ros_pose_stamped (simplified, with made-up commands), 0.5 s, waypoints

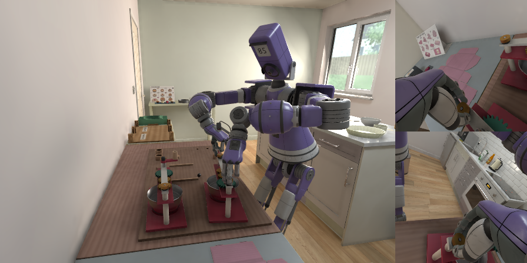R 447 88 178, 0 -1 -100, -55 84 -1, 19, tips 14 30 124, 24 64 125, 7 65 126, -10 40 63. L 533 299 178, -1 0 -100, -70 -72 0, 18, tips 16 -30 124, 24 -63 125, 6 -65 125, -10 -40 63. Base. Camera 913 870 542, -40 -88 -28, -91 41 0
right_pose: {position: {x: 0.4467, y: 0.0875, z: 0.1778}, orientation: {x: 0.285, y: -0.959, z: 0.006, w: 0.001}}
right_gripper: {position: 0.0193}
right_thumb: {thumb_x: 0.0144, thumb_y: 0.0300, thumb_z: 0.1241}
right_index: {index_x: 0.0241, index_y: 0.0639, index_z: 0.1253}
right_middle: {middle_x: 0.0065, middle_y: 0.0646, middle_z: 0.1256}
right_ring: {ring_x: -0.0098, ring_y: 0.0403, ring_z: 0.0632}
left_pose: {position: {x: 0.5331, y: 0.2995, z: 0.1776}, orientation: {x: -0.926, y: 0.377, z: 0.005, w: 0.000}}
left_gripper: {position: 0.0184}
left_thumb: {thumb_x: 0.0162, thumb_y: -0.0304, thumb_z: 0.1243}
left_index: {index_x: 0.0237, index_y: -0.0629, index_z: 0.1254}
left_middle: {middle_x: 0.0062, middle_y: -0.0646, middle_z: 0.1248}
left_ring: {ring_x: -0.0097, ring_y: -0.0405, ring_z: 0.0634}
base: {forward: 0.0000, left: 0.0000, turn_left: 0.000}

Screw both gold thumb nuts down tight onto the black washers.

right_pose: {position: {x: 0.4451, y: 0.0878, z: 0.1782}, orientation: {x: -0.161, y: -0.987, z: 0.003, w: 0.002}}
right_gripper: {position: 0.0043}
right_thumb: {thumb_x: 0.0167, thumb_y: 0.0429, thumb_z: 0.1203}
right_index: {index_x: 0.0230, index_y: 0.0558, index_z: 0.1227}
right_middle: {middle_x: 0.0058, middle_y: 0.0567, middle_z: 0.1220}
right_ring: {ring_x: -0.0098, ring_y: 0.0403, ring_z: 0.0585}
left_pose: {position: {x: 0.5322, y: 0.3007, z: 0.1773}, orientation: {x: -0.667, y: 0.745, z: 0.001, w: -0.001}}
left_gripper: {position: 0.0031}
left_thumb: {thumb_x: 0.0169, thumb_y: -0.0466, thumb_z: 0.1195}
left_index: {index_x: 0.0229, index_y: -0.0556, index_z: 0.1233}
left_middle: {middle_x: 0.0061, middle_y: -0.0584, middle_z: 0.1229}
left_ring: {ring_x: -0.0097, ring_y: -0.0405, ring_z: 0.0586}
base: {forward: -0.0001, left: 0.0000, turn_left: 0.000}
